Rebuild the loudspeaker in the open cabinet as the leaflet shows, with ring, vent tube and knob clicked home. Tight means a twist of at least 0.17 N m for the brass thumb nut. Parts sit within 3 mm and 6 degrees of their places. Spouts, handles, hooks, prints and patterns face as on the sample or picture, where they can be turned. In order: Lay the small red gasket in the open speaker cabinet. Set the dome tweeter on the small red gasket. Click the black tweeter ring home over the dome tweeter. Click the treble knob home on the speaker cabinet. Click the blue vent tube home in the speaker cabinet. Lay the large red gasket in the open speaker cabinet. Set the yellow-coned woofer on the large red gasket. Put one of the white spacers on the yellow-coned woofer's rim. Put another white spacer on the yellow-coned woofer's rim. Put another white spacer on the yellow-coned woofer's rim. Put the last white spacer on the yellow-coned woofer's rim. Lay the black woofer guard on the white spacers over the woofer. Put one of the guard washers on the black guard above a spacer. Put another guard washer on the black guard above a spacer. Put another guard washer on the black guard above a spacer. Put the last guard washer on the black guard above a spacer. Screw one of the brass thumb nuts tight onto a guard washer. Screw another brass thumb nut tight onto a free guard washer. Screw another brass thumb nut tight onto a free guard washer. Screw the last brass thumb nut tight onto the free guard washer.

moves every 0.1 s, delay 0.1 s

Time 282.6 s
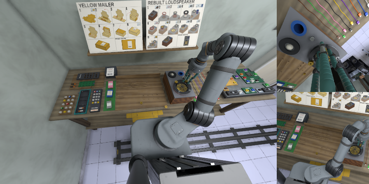C559 R606659375500600500599500516035e589556326

R500499500500444501500
R500499500500444500500
R500500500500445500500
R500500500499452500481e503505498
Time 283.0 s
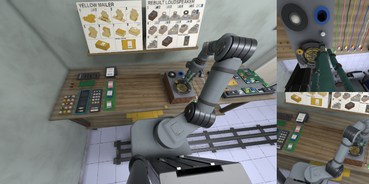C559 R606659375500600501563500578035e589557326

R500500500499491500500
R500500500500532500500
R500500500501552500500
R500500500500556499500
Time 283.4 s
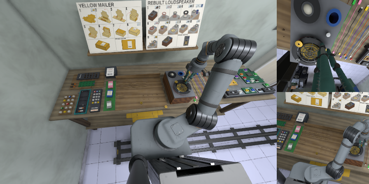C559 R606659375500600500558500582024e590557325

R500500500500556500500
R500500500500556500500
R499500500500556500490
R499500500500556500500
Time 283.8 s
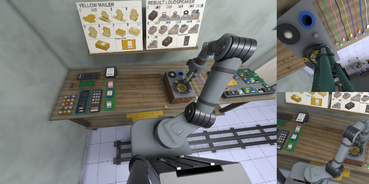C559 R606659375500600500599500512023e589556326

R499500500500556500500
R499500500500556499500
R499500500500556499500
R499500500500556500500
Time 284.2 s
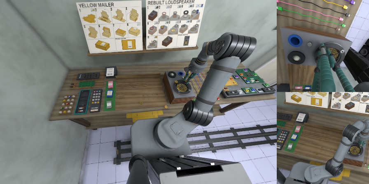C559 R606659375500600500576500434023e588555327

R499500500500557500500e500500501
R499500501500555500500
R499500501500543500500
R499500501500530500500
